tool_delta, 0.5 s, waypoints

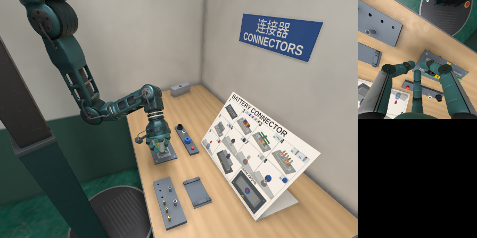R -89 535 551, 0 100 2, -31 -2 95, 13, tips 0 -15 153, 13 8 152, -13 8 153. Base. Camera 1432, -1 56 83, 100 2 0

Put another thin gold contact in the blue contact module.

R533316523503501553499t500500500i500500500m500500499 B500500500
